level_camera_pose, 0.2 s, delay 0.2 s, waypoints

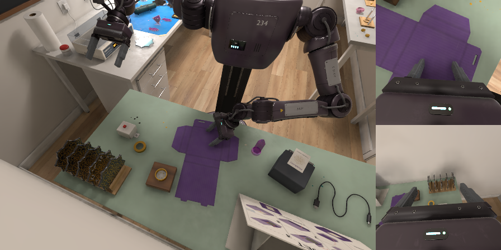R -281 375 527, -33 50 -80, -91 5 40, 110. L 99 739 445, -55 83 -6, -10 0 99, 70. Base. Camera 757, -1 82 57, 100 1 0
R430594382467550420409505540110 L525685361445583494490500599070 B500500500

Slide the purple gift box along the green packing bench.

L525682362446584495490500600070
